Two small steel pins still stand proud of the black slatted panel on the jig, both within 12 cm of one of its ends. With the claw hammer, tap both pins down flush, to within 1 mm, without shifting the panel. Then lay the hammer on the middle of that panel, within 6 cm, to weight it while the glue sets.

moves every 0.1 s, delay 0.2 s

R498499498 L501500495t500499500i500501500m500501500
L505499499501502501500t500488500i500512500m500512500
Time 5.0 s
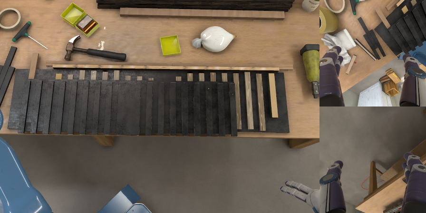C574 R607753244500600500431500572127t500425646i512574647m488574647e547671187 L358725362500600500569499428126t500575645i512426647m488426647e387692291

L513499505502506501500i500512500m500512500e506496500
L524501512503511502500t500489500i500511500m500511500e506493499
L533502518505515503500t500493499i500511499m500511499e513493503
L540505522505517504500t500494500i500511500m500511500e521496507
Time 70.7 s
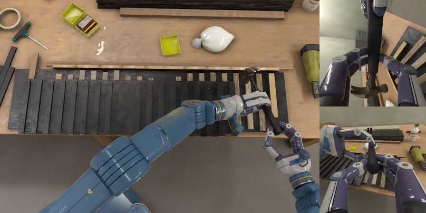C574 R586739298477527593597504523013t500484644i512513646m488513647e548679193 L579742319594526520478595479018t500520645i512485646m488486646e475673263

R465600466502501499500 L466598465503500498500
R491527492 L491527490
R522429523501500500500 L523429521501501500500
R522410524 L523412523
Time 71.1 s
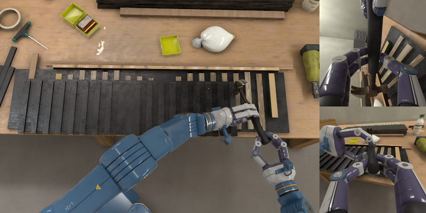C574 R581755294477526594597504523013t500484644i512513646m488513647e550685196 L574758315594526521478596480018t500520645i512485646m488486646e480682266

R506454507 L505451507
R499490500 L498491498
R501500501
hold
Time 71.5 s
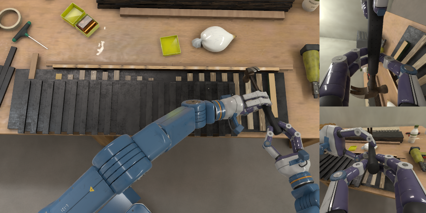C574 R586739299477525594597503523013t500484644i512513646m488513647e549679193 L579742319595525520479596481017t500520645i512485646m488486646e476673264

R494508494 L494507493
R476560476501501499500 L477559474
R466600464 L467600463501501499500
R492529491 L492530490
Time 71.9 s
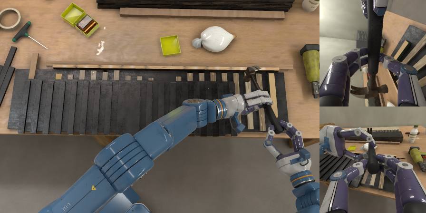C574 R587741299477525594597503523013t500484644i512513646m488513647e549679193 L580743320595525520479596481017t500520645i512485646m488486646e476674264

R523429524 L524428523
R523407525 L523409524
R504456506500501499500 L504452506m500514494
R499490500
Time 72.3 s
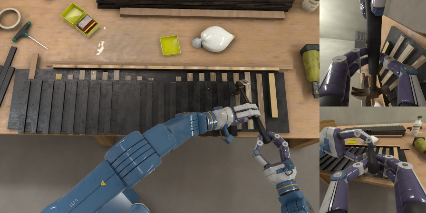C574 R585750297477524594597503522013t500484644i512514646m488513647e550682194 L579753318595524519480596481017t500520645i512485646m488486646e478678265

hold
R497512498 L498511497
R477562479 L478561477
R464598465501501499500 L464598464502501499500
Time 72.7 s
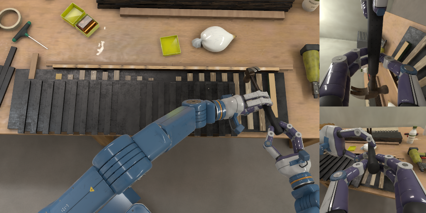C574 R587739299478525594598502522013t500484644i512514646m488513647e548679193 L580742320595524520480596482017t500520645i512485646m488486646e476674264

R489529490 L489530488
R523426525 L524426523
R524409525 L525411524
R506455507i500477489m500482492 L505453506
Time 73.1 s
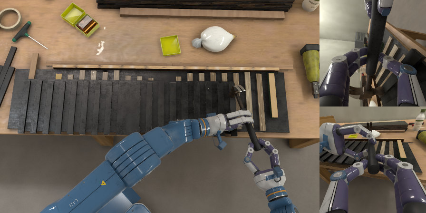C574 R580762292479524595598502521013t500484644i512514646m488513647e550686196 L573764313595523519480596483017t500519644i512485646m488485646e480683267

L498490498500499500500
hold
hold
R496494510 L497493509
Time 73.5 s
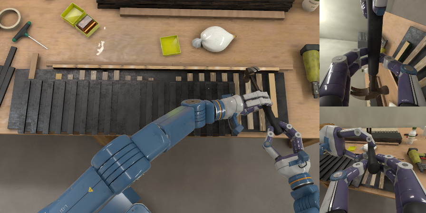C574 R586739299479524595598501522013t500484644i512514646m488513647e548679193 L580741320595523519480597483017t500520645i512485646m488487646e476674264

R494489519 L495488518
R495493517 L495491516
hold
R498499499
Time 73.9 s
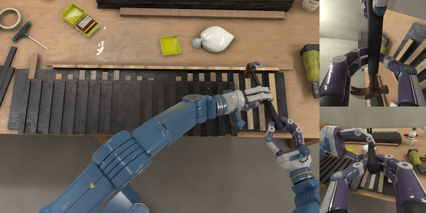C574 R587737303479524595598502522013t500484644i512514646m488513647e547680195 L580740324595523520481597483017t500520645i512485646m488486646e474675267

hold
R497498495 L497496494
R498503486 L498501485
R500507476501500500500 L500505475501500500500
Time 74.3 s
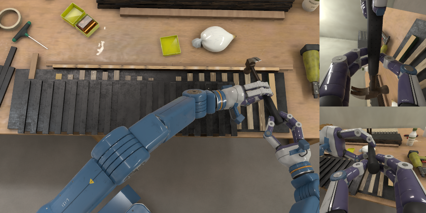C574 R587737305479524595598502521013t500484644i512514646m488513647e547681196 L580740326595523520480596482017t500520645i512485646m488487646e474676268

R501505479 L501503478
R496511485 L496510484
R476563477 L477562475
R463600467 L463600466
